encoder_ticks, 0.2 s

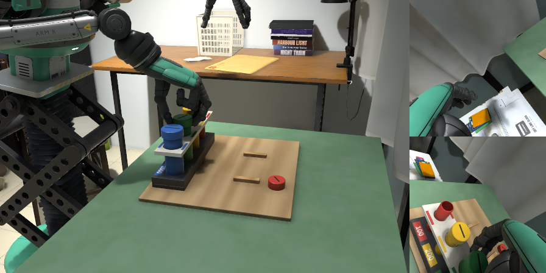R joints 49 76 -42 116 76 -54 5, 502 -266 112, 3 1 -100, 85 52 3, 29, tips 14 23 124, 24 67 125, 5 68 124, -10 42 56, -22 42 51. L joints 97 56 -70 123 64 -89 63, 492 154 241, 0 0 -100, -100 0 0, 96, tips 15 12 123, 21 -106 124, 4 -106 125, -13 -107 122, -28 -104 102. Torso joints 209. Camera 736 -928 378, -25 88 -40, 96 26 -3
2607,2917,1569,3373,2916,1430,2102,29,14,23,124,24,67,125,5,68,124,-10,42,56,-22,42,51,3147,2689,1249,3450,2781,1030,2767,96,15,12,123,21,-106,124,4,-106,125,-13,-107,122,-28,-104,102,209

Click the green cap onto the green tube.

2611,2915,1570,3371,2924,1417,2099,16,15,26,123,24,66,125,4,66,124,-10,42,56,-21,42,50,3148,2688,1249,3449,2782,1029,2767,96,15,12,123,21,-106,124,4,-106,125,-13,-107,122,-28,-104,102,209
